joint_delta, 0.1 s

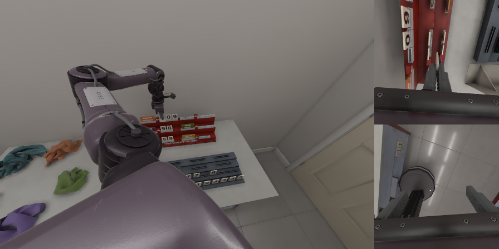R joints -20 125 24 121 -71 28 140, 398 -319 444, 0 0 -100, 0 -100 0, 110. L joints 65 101 -82 79 -74 8 -135, 285 657 285, 0 0 -100, -43 -91 0, 3. Torso joints 928. Base. Head 57 46. Camera 98 69 839, 37 58 -73, 84 -55 0

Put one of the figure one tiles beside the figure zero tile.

L494430557330439492390497 B500500500 E500500
